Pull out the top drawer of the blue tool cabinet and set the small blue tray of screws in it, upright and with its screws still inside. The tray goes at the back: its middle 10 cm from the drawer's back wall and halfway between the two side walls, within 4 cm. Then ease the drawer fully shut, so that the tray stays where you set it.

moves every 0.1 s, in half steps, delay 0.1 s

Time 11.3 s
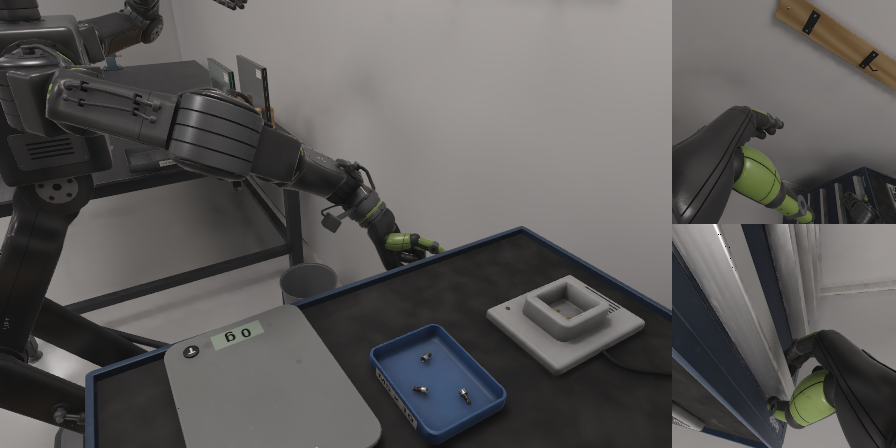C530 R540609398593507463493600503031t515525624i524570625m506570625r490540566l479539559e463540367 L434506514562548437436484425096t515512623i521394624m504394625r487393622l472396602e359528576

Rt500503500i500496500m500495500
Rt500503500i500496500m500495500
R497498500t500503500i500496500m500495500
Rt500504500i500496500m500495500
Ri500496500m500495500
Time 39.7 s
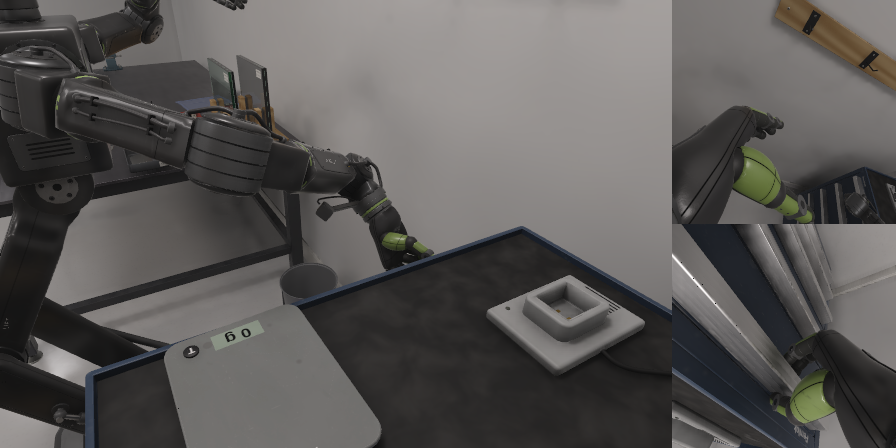C530 R536609394577507437495600504027t514524624i524568625m506565623r490543558l478541553e464547371 L434506514562548437436484425096t515512623i521394624m504394625r487393622l472396602e359528576

Rt500498500i500503500m500506501r500499504l501500503
Rr500501503l500500503
Rr500500502l500500502
Rr500500502
hold
Rr500499501l500500501
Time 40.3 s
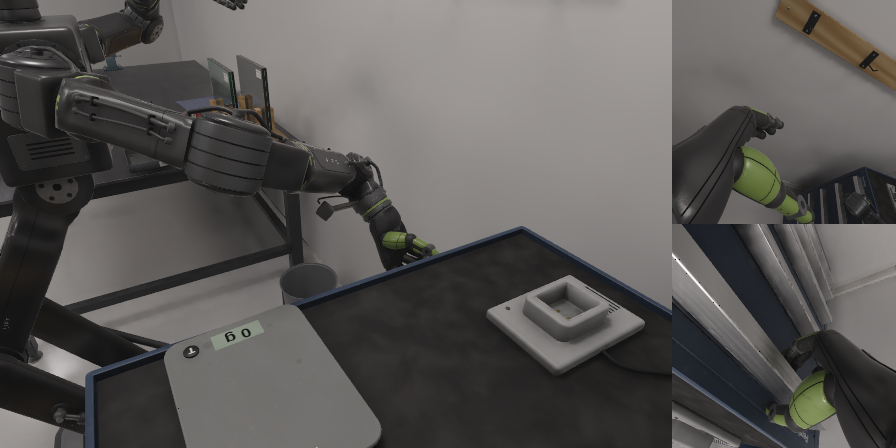C530 R536609394577507437495600504041t515519624i524574625m506574625r490541565l478540559e464547371 L434506514562548437436484425096t515512623i521394624m504394625r487393622l472396602e359528576

Rr500499501
hold
Rr500500501l501499501
Rr500500501
R497498500
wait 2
R492496506t500498500i500502500m500502500
R486496515t500494500i500507500m500507500
R477496528t500493500i500507500m500507500
R468494541
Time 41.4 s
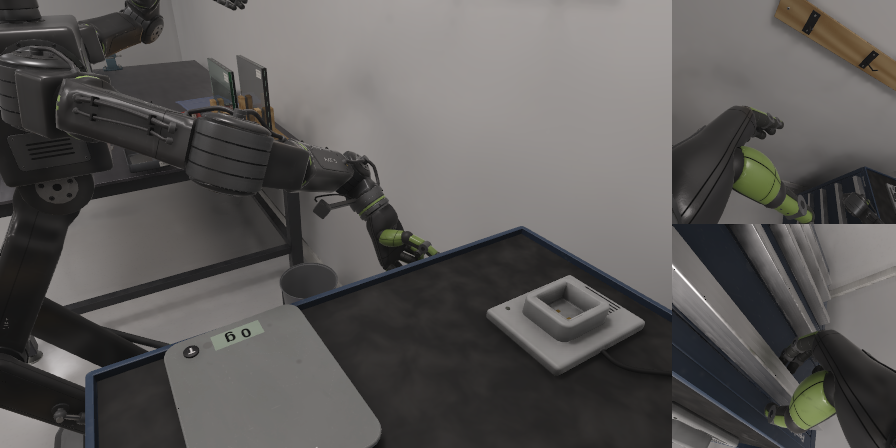C530 R535609396577507437495600504048t515516624i524578625m506579625r490540566l479539560e464547372 L434506514562548437436484425096t515512623i521394624m504394625r487393622l472396602e359528576

R460486553t500491500i500508500m500508500
R453478560t500495500i500505500m500505500
R453470560t501490500i500510500m500510500e511492529
R456468557t501496500i500504500m500504500e511488529
R466474542t500493500i500507500m500507500
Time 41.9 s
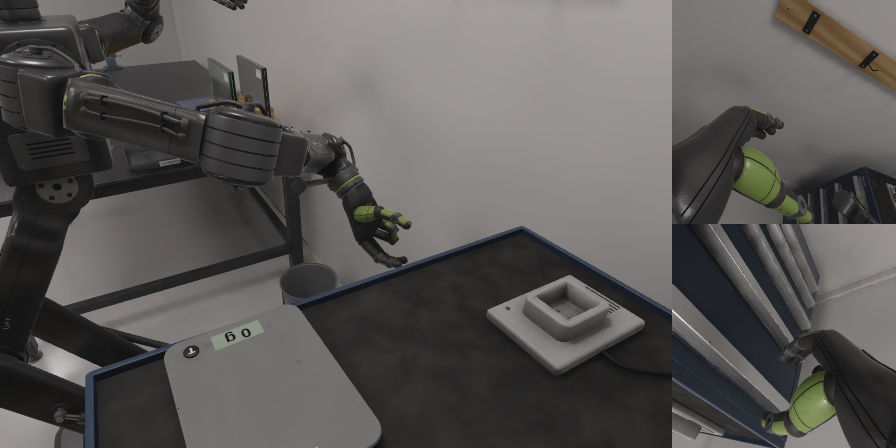C530 R522603412578507437495600505072t515504624i524590625m506590625r490540566l479539560e467546379 L434506514562547437436484425096t515512623i521394624m504394625r487393622l472396602e359528576

R478484526
R489492512
R496496502
hold
hold
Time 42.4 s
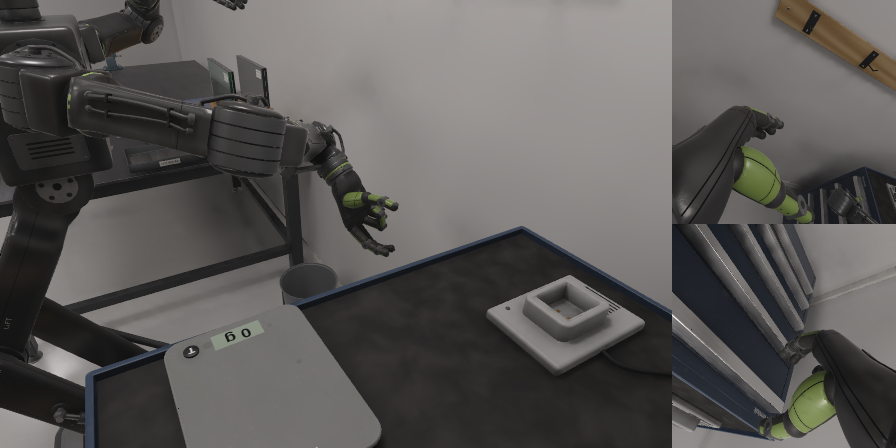C530 R519601416577507437495600504080t515500624i524594625m506594625r490540566l479539560e468546381 L434506514562547437436484425096t515512623i521394624m504394625r487393622l472396602e359528576

hold
hold
hold
hold
hold
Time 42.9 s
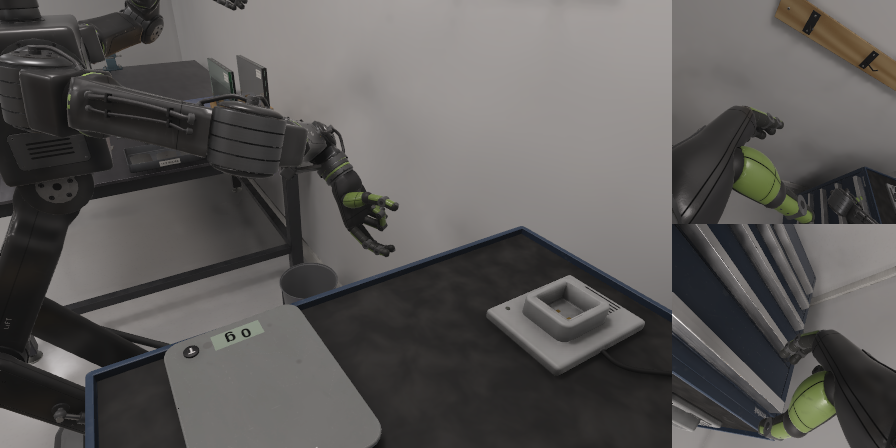C530 R519601416577507437495600504080t515500624i524594625m506594625r490540566l479539560e468546381 L434506514562547437436484425096t515512623i521394624m504394625r487393622l472396602e359528576

done
